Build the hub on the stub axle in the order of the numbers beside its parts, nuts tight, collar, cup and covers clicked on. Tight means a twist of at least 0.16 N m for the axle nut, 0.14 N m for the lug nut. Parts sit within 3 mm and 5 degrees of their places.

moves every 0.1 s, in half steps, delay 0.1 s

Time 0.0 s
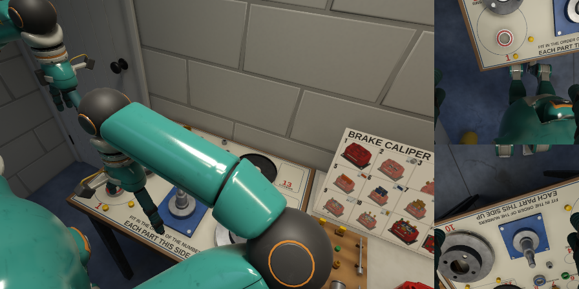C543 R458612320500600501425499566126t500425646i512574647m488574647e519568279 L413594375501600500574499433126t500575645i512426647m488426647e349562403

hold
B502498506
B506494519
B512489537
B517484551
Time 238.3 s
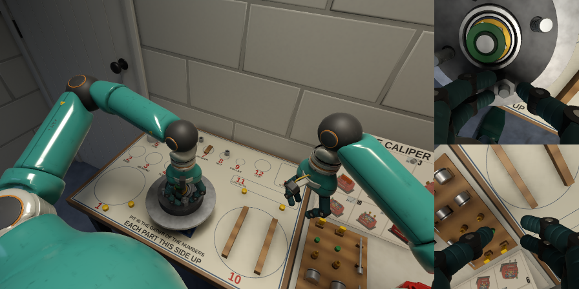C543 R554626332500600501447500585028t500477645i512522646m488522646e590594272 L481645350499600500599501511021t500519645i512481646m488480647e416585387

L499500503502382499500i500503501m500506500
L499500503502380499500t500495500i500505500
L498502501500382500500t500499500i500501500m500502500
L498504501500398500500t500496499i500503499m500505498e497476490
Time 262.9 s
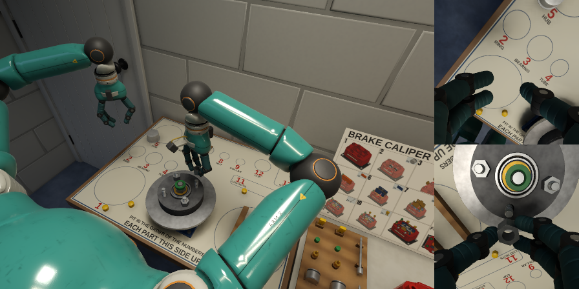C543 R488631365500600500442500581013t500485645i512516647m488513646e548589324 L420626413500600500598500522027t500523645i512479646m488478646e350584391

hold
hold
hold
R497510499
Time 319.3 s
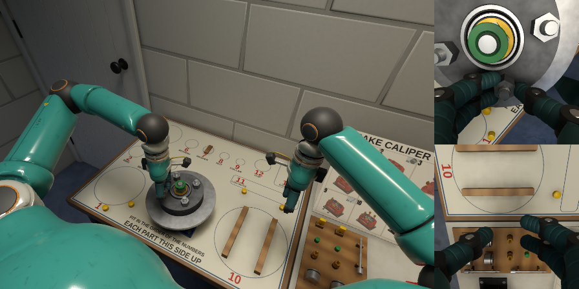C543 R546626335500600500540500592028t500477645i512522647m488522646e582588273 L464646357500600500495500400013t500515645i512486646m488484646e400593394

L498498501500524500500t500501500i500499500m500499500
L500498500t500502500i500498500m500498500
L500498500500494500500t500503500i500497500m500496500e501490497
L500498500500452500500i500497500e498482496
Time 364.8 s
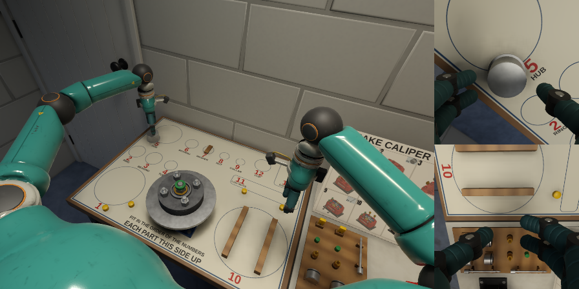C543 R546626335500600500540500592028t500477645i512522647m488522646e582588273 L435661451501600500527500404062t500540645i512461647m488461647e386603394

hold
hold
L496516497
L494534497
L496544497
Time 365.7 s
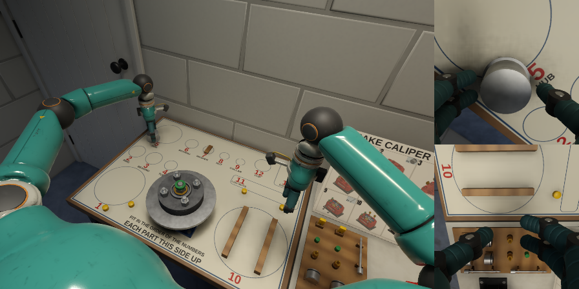C543 R546626335500600500540500592028t500477645i512522647m488522646e582588273 L434671450501600500528500404062t500540645i512461647m488461647e385608394

L500508500t500495500i500505500m500505500
L500502500t500495500i500505500m500505500
Lt500495500i500505500m500505500
Lt500495500i500505500m500505500
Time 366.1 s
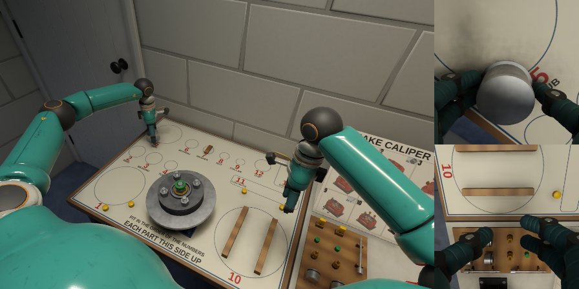C543 R546626335500600500540500592028t500477645i512522647m488522646e582588273 L434674450501600500528500404051t500534645i512466647m488467647e385609394

Lt500501500i500505500m500501500
Lt500499500i500501500
Lt500487497i500508498m500510498
Lt500474492i500517495m500519495
Lt500466487i500524492m500526492
Lt500468488
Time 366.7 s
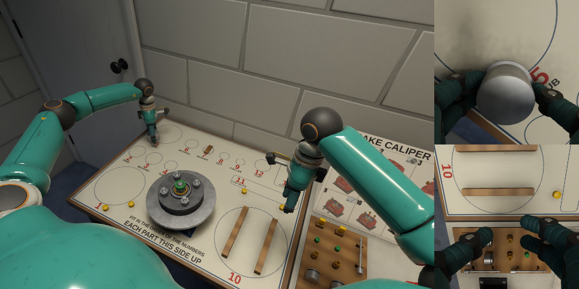C543 R546626335500600500540500592028t500477645i512522647m488522646e582588273 L434674450501600500527500404045t500531645i512470646m488469647e385609394

Lt500468488i500526492m500527492
L500496500
L502474495499502503500
L506448486499504503500
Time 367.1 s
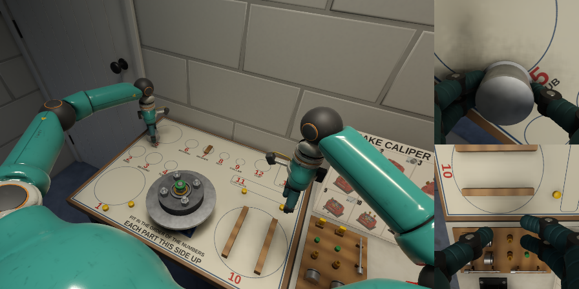C543 R546626335500600500540500592028t500477645i512522647m488522646e582588273 L434674450501600500527500404044t500530645i512470646m488469647e385609394

L518430461500508500500
L529424438500514500500
L533424424500518500500
L537426420500520500500
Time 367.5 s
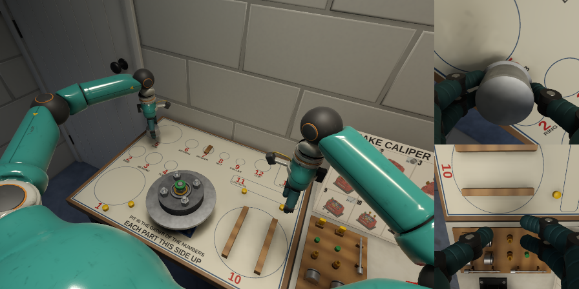C543 R546626335500600500540500592028t500477645i512522647m488522646e582588273 L438660442500600500521500402044t500530645i512470646m488469647e382603393

L536430418498520501500
L537430415498520501500
L540438412498520501500
L543450408498522501500e514472497
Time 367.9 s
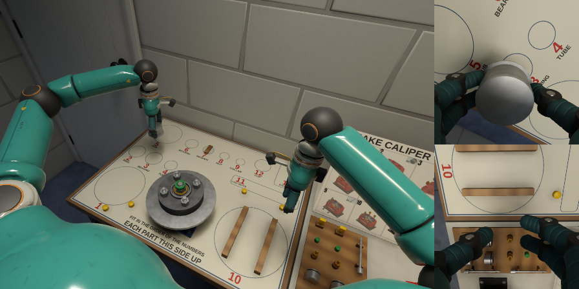C543 R546626335500600500540500592028t500477645i512522647m488522646e582588273 L447644424500600500506500400044t500530645i512470646m488469647e380596392

L545466405499522498500e520474499
L547478399500522500500
L548490396498524501500
L548498396498526501500
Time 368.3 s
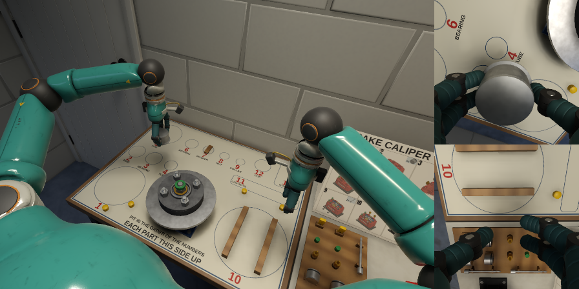C543 R546626335500600500540500592028t500477645i512522647m488522646e582588273 L457636403500600501489501401044t500530645i512470646m488469647e384590392

L548500396497524499500
L548500396497524499500
L547500399498524501500
L545500405500524500500e568486496
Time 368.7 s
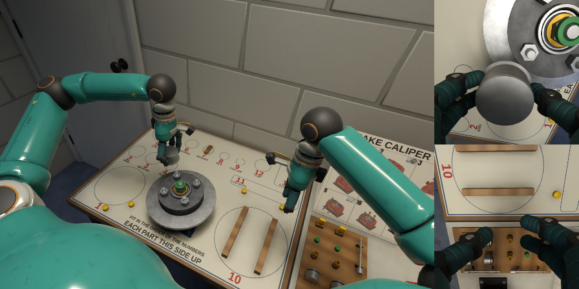C543 R546626335500600500540500592028t500477645i512522647m488522646e582588273 L466635383500600500473500404044t500530645i512470646m488469647e395589393

L536500423500518500500
L524500447500512500500
L511502474497506499500
L504500491
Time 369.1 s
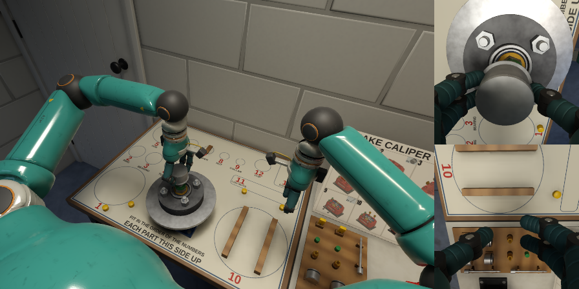C543 R547626335500600500540500592028t500477645i512522647m488522646e582588273 L475635364500600501458500409044t500530645i512470646m488469647e408587392

hold
hold
L500516500502500499500
L500532500504500498500
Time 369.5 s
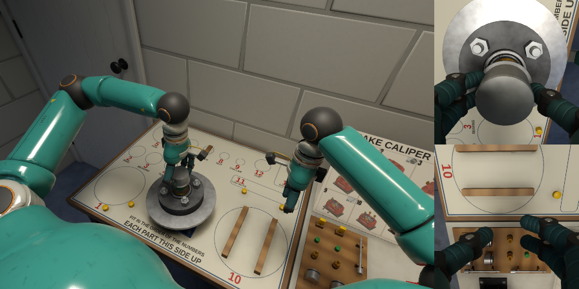C543 R546626335500600500540500592028t500477645i512522647m488522646e582588273 L476635361500600500456500410044t500530645i512470646m488469647e409587392

L500538500
L500536500
L500534500
L500532500
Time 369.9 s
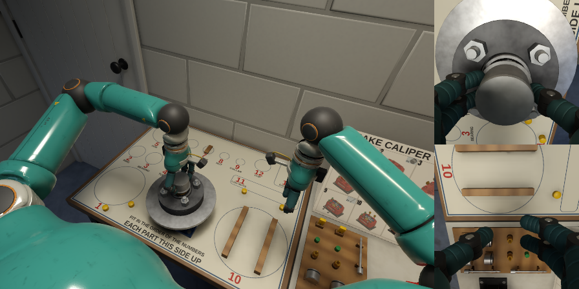C543 R546626335500600500540500592028t500477645i512522647m488522646e582588273 L476643361501600501457501410044t500530645i512470646m488469647e409591393

L498530501
L498528501
L500528500501500502500
hold
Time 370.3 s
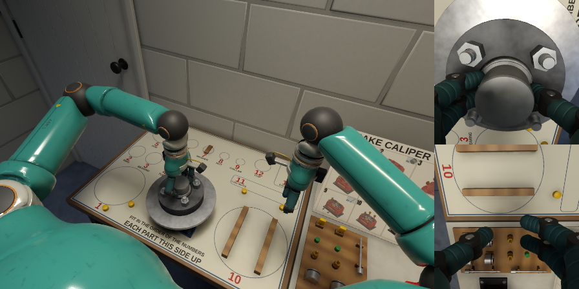C543 R546626335500600500540500592028t500477645i512522647m488522646e582588273 L476646361502600502457503410044t500530645i512470646m488469646e409594393

hold
hold
L499512503
L501500502
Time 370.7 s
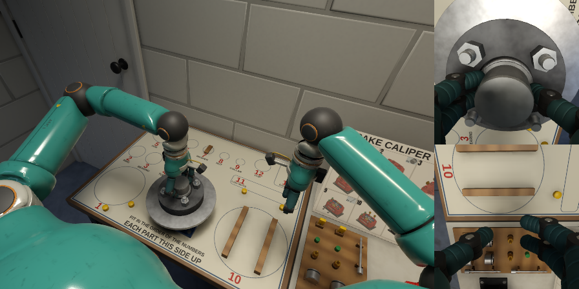C543 R546626335500600500540500592028t500477645i512522647m488522646e582588273 L476646361502600503457503410044t500530645i512470646m488469646e409594393

L501496502
L500494500
hold
hold
R492516520500496500500 L501498502t500476492i500520495m500520495
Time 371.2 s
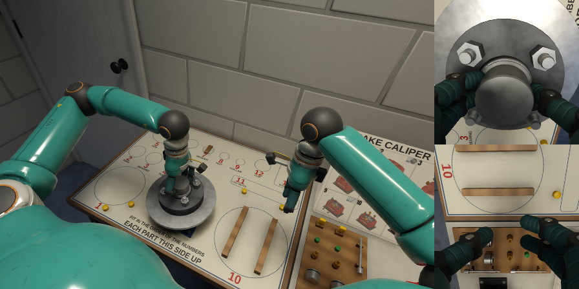C543 R546626335500600500540500592028t500477645i512522647m488522646e582588273 L476646361500600502456502410044t500530645i512470646m488469647e409593393

R484534542500494500500 L501500502500498500500t500492498i500507499m500507499e496492500
R476550562500490500500 Lt500501500i500499500m500499500
R472560576500488500500 Lt500502500i500498500m500498500
R469564584500488500500 Lt500502500i500496500m500497500
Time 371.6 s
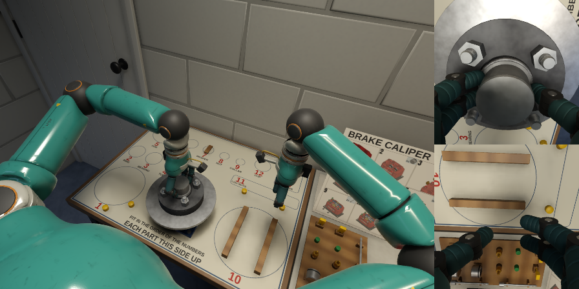C543 R543632343499600500536501593028t500477645i512522647m488522646e581591282 L476646362501600502457502410046t500532645i512470647m488468647e409592393

R467568585502486499500 L500496500t500503500i500495500m500496500
R466568583502486499500 L500474500t500506500i500494500m500495500
R468566582502486499500 L495450503500496500500
R468566582502486499500e461532572 L473436514500484500500
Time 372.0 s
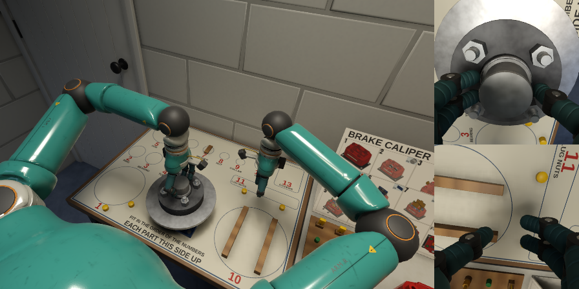C543 R535649364500600499525501597028t500477645i512522647m488522646e576600300 L476642362501600502458502409056t500537645i512464647m488464647e409591393

R468560577502488499500e459524564 L449436528500472500500t500495501i500505500m500505500
R474546563502490499500e462522553 L425456543500458500500t500488501i500512500m500512500
R484534542502492499500 L409480554498448501500i500512500m500512500
R492518520 L405492556498446501500t500492500i500508500m500508500
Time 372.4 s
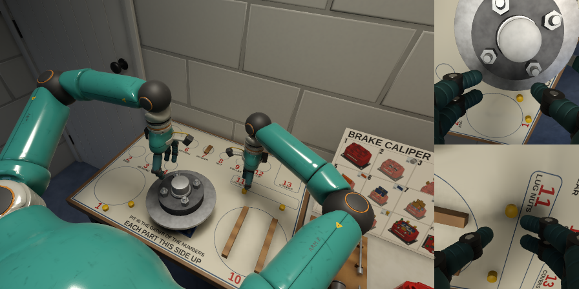C543 R529660379500600500517500599028t500477645i512522647m488522646e567606315 L466631368500600502477502403051t500534646i512467647m488467647e397585392

R497504506 L405492556500444500500t500491498i500507499m500507499
L405492556500444500500t500496500i500503500m500504500e390496467
L405492556498444501500t500491497i500506498m500507498e400494459
L405492556498446501500t500482493i500515495m500515495
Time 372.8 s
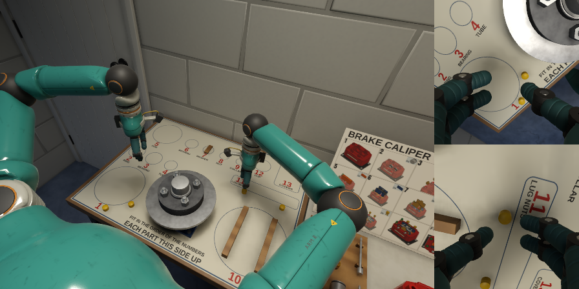C543 R528662381500600500515500599028t500477645i512522647m488522646e565607317 L442629382500600501525501403030t500523645i512477646m488477647e371585387

L405492556500446500500t500496499i500504499m500504499
L407490555500446500500t500506503i500497502m500496502
L412492552500448500500
L430494543500458500500
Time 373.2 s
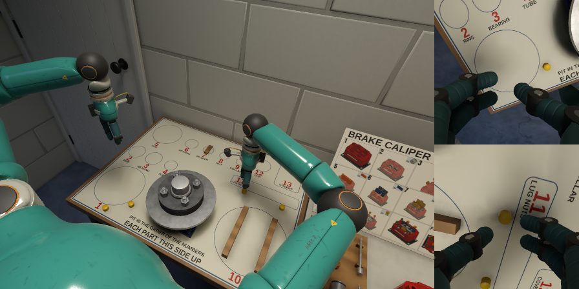C543 R528662381500600500515500599028t500477645i512522647m488522646e566607317 L421627394500600500562500422021t500519644i512481646m488481646e352585376

L452496529500472500500
L476498515501486502500t500501500
L493500504501496502500
L500500500
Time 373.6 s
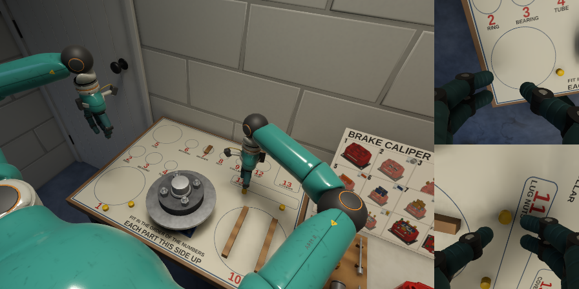C543 R528662381500600500515500599028t500477645i512522647m488522646e566607317 L411626399500600500576500434028t500523646i512478647m488478647e345586370

hold
R500504500
R504526498
R504550495498500501500
R504556495
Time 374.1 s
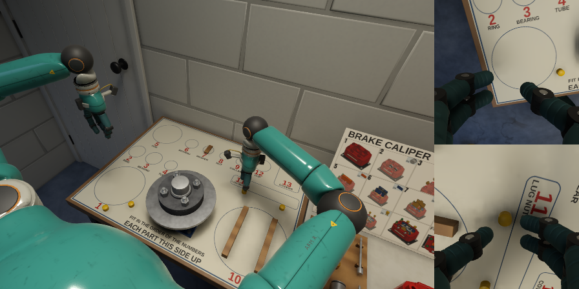C543 R529666381500600500515500599028t500477645i512522647m488522646e566608317 L411626399500600500576500434028t500523646i512478647m488478647e345586370

R501548497t500504500i500495499m500497500
R499530498m500496500
R500512500t500504501i500495500
Rt500504500i500496500m500496500
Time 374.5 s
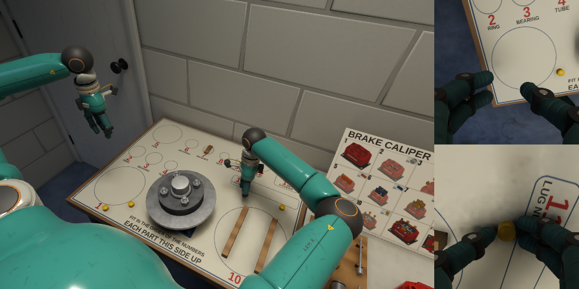C543 R529674380500600500515501599022t500480645i512518646m488519646e566614316 L412626399500600500575500434028t500523646i512478647m488478647e345586370

R500502500t500505500i500496500m500496500
Rt500505499i500496500m500496500
Rt500505500i500496500m500496500
Rt500499500i500501500m500496500
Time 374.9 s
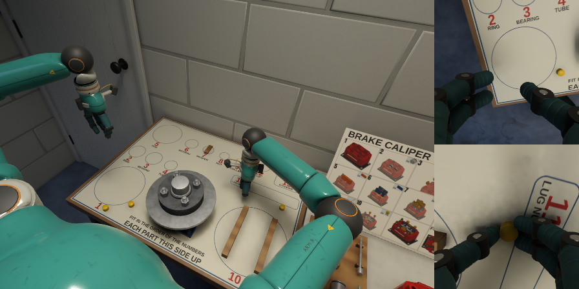C543 R529674380500600500515500599013t500485645i512515646m488515646e566614316 L412626399500600500575500434028t500523646i512478647m488478647e345586370

Rt500499500m500496500
Rt500502499i500499500m500501500
Rt500506498i500496499m500499499
Rt500510496i500494498m500497498
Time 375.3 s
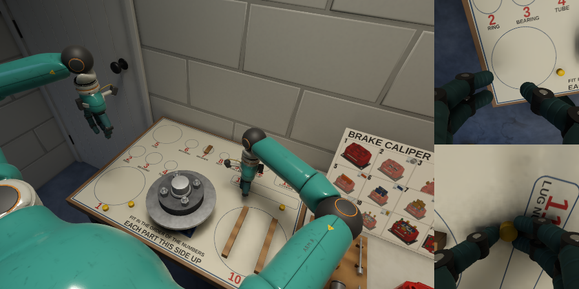C543 R529674380500600500515500599013t500485645i512515646m488513646e566614316 L412626399500600500575500434028t500523646i512478647m488478647e345586370

Rt500510496i500492498m500494498
R499498498t500509497m500493498
R495476498500498500500
R487450496500496500500i500492497
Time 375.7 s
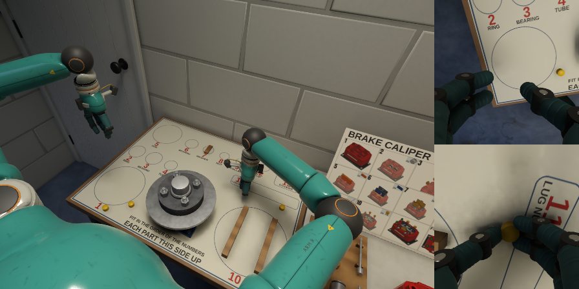C543 R529674380500600499515501599009t500488645i512515646m488513646e566614316 L412626399500600500575500434028t500523646i512478647m488478647e345586370

R461432486500488500500
R436426477500478500500e489458513
R422428471500474500500
R416428469500472500500
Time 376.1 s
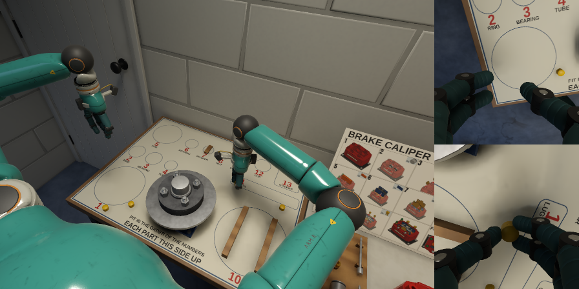C543 R519659376500600500503500600009t500487645i512514646m488513646e565607318 L412626399500600500575500434028t500523646i512478647m488478647e345586370

R416430469498472501500
R416432469498472501500
R417432471500472500500
R422436471500472500500e460448523
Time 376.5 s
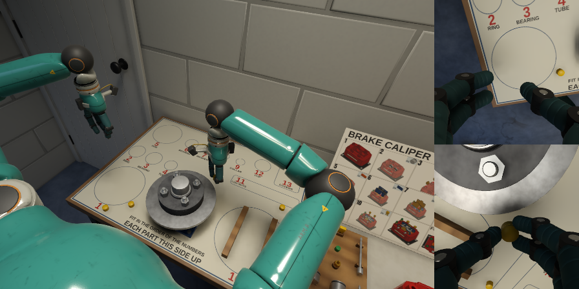C543 R500643369500600500482500598009t500487645i512514646m488513646e558599323 L412626399500600500575500434028t500523646i512478647m488478647e345586370

R435458475498478501500e467448515
R451482483498484501500e475468513
R475498491
R492500497501498502500
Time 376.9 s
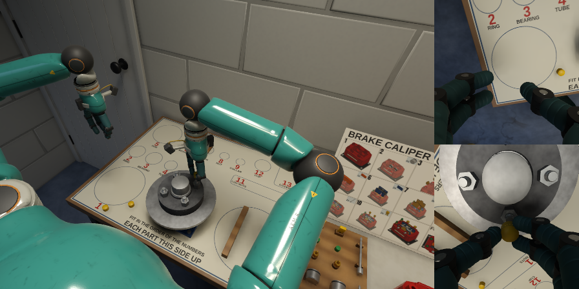C543 R487636364500600499467501594009t500487645i512514646m488513646e551590327 L411626399500600500575500434028t500523646i512478647m488478647e345586370

hold
hold
R504512503t500510496i500491497m500493497
R505524504t500515493i500487495m500488495
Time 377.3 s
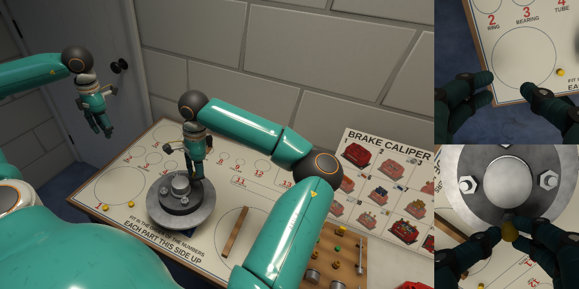C543 R487636364500600500467500594009t500487645i512514646m488513646e550590328 L412626399500600500575500434028t500523646i512478647m488478647e345586370

R504530503t500516493i500486495
R500528500t500516492i500486494m500488495
R500524500
R500520500
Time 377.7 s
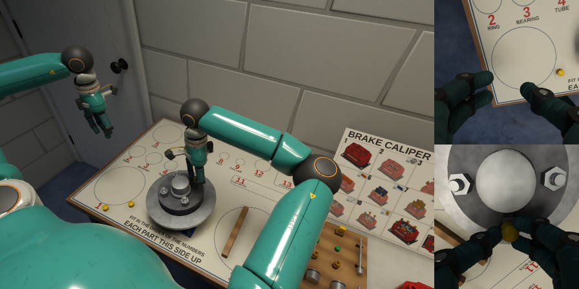C543 R487642364500600500467500594008t500488645i512514646m488512646e551593328 L412626399500600500575500434028t500523646i512478647m488478647e345586370

R500512500
hold
hold
R501502502t500508497i500494498m500494498
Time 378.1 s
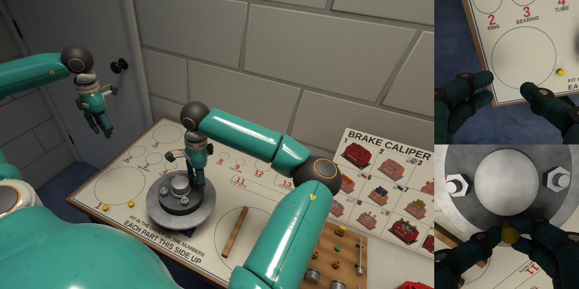C543 R487644364499600500467500594007t500488644i512513645m488511645e552594328 L412626399500600500575500434028t500523646i512478647m488478647e345586370

R501496502t500499500i500500501m500500501
Rt500499500i500502500m500502500
R500498500t500498500i500502500m500503500
R500498500t500497499i500503499m500504499
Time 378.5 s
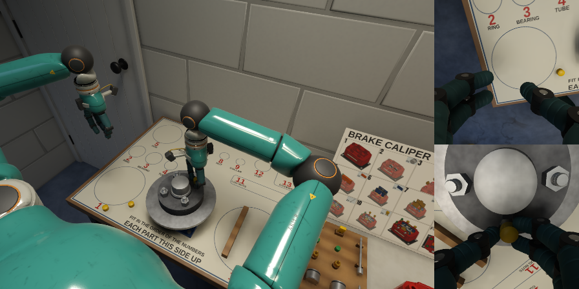C543 R487643365500600500467500594011t500486645i512515646m488512646e552594328 L412626399500600500575500434028t500523646i512478647m488478647e345586370

R500496500i500503499m500504500
R498490501i500503500
R499486503t500497501i500501501m500503501
R498482501t500497501i500501501
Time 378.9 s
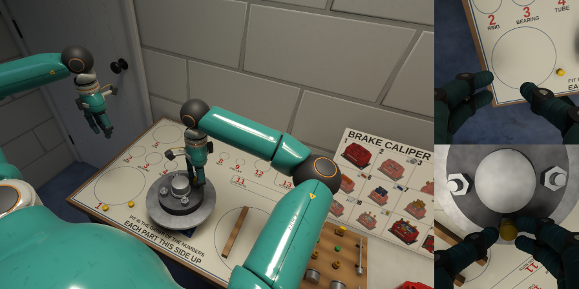C543 R487642365500600500467500594017t500483644i512518645m488516645e551594328 L412626399500600500575500434028t500523646i512478647m488478647e345586370

R500482500t500502501i500498501m500499501
R500486500i500496501m500497501
Rt500504500i500496500
R500498500t500505500i500495500m500496500
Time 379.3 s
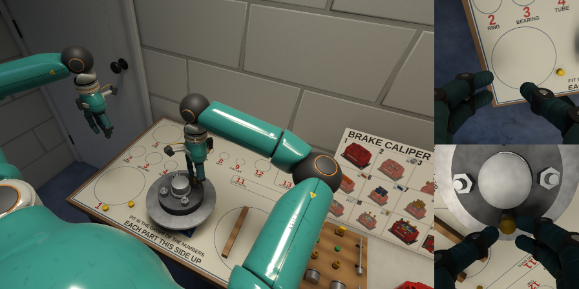C543 R487638365500600500467500594015t500484645i512516647m488516647e551592328 L412626399500600500575500434028t500523646i512478647m488478647e345586370

Rt500505500i500494500m500495500
Rt500501500i500499500m500499500
Rt500510496i500491497m500491497
Rt500501500i500498500m500497500
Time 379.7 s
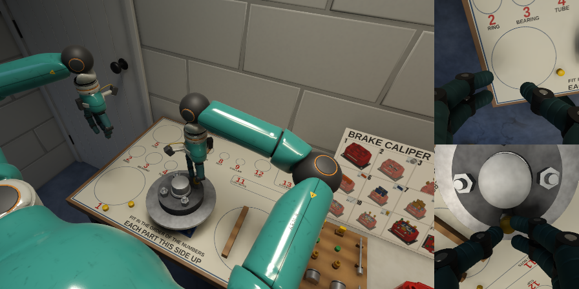C543 R487638365500600500467500594007t500488645i512512647m488512647e551592328 L412626399500600500575500434028t500523646i512478647m488478647e345586370

Rt500511496i500491497m500491497
R500502500t500518490i500485493m500485493
R500504500t500497502i500502501m500502501
R500510500
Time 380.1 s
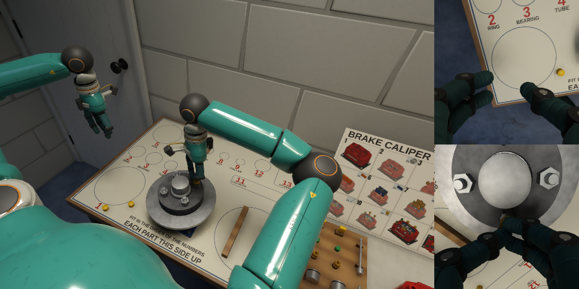C543 R487638365500600500467500594000t500498641i512504644m488504644e551592328 L412626399500600500575500434028t500523646i512478647m488478647e345586370

R500518500
R500520500
R502524499i500502501m500502501
R503520501t500497501
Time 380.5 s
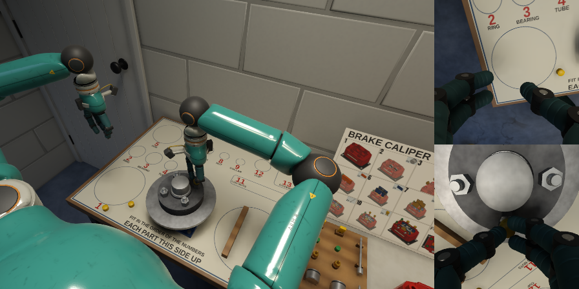C543 R487640365500600500467500594000t500491645i512509646m488509646e551593328 L411626399500600500575500434028t500523646i512478647m488478647e345586370

hold
R500518500499500498500t500496502
Rm500501501
hold
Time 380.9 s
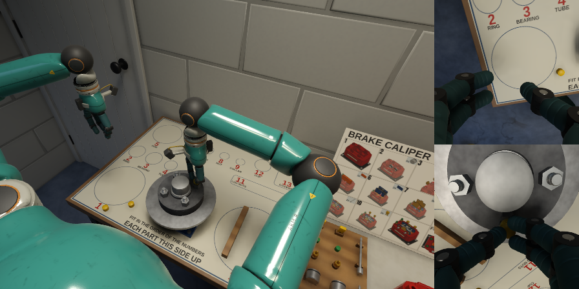C543 R487641365500600501467499594001t500491644i512509646m488509646e551593328 L411626399500600500575500434028t500523646i512478647m488478647e345586370

Rt500495503
Ri500501501
R503522501
R503526501t500494503
R502526499
Rt500494504i500502501
Rt500493504
Rm500501501
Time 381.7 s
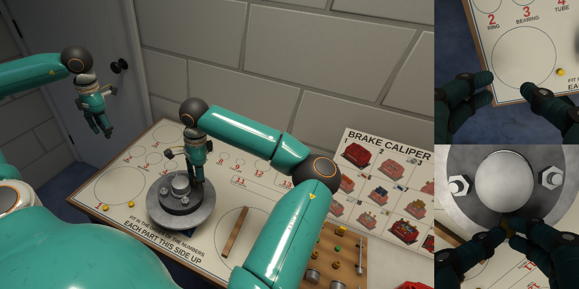C543 R487641365500600501467499594002t500491644i512509647m488509647e551593328 L411626399500600500575500434028t500523646i512478647m488478647e345586370

hold
Rt500493504
R503526501
R503530501
R502534499t500494503
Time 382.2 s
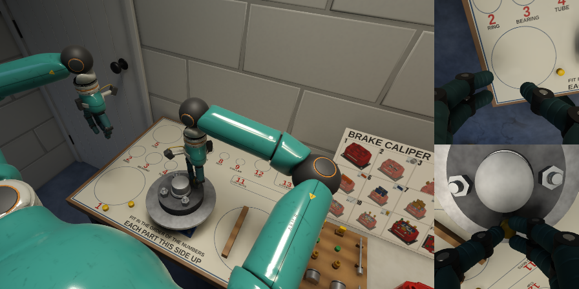C543 R487641365500600501467499594004t500489646i512510647m488510647e551593328 L411626399500600500575500434028t500523646i512478647m488478647e345586370

R502534499
Ri500500501
hold
hold
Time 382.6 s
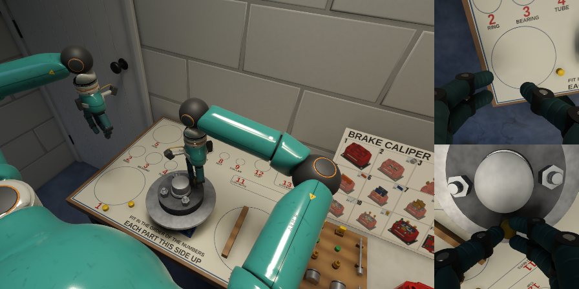C543 R487641365500600501467499594004t500489646i512510647m488510647e551593328 L411626399500600500575500434028t500523646i512478647m488478647e345586370

R502538499
R502542499t500495503
Ri500499500
Rt500495503
Ri500498499m500498500
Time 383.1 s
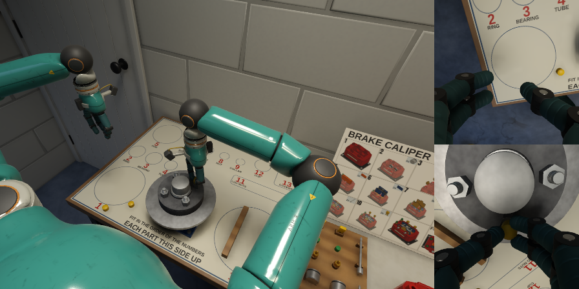C543 R487642365500600501467499594006t500489645i512511648m488511647e551594328 L411626399500600500575500434028t500523646i512478647m488478647e345586370

Ri500497499
Rm500497499
Rt500501501i500496499m500496499
Rt500499499i500503501m500502499
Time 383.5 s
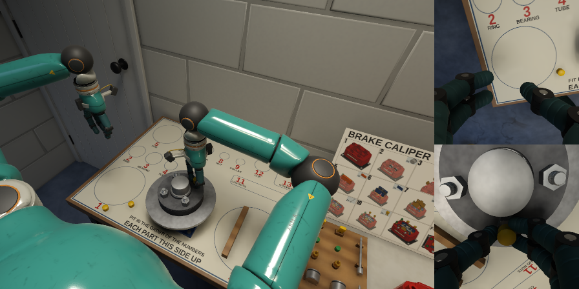C543 R487644365500600501467499594010t500484648i512510645m488512648e551595328 L411626399500600500575500434028t500523646i512478647m488478647e345586370

R504510495t500491498i500513502m500513499
R503500496t500489497i500516502m500515499
R502498499t500492497i500517502
Rt500499499i500510501m500504500
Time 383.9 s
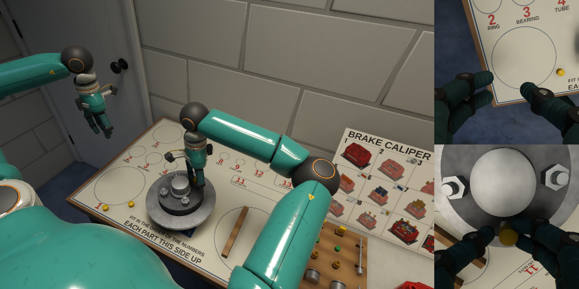C543 R487644365500600500467500594024t500477647i512516646m488519646e551595328 L412626399500600500575500434028t500523646i512478647m488478647e345586370

R500498500i500501500
Rt500502500
Ri500497500
R500500500t500501500
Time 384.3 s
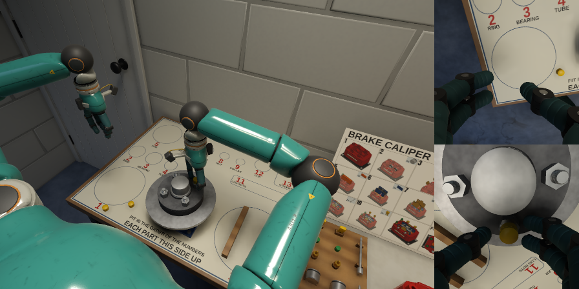C543 R487644365500600500467500594031t500476646i512524647m488523646e551595328 L412626399500600500575500434028t500523646i512478647m488478647e345586370

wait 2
R500500500
R500498500
R500490500
R500482500
R500480500
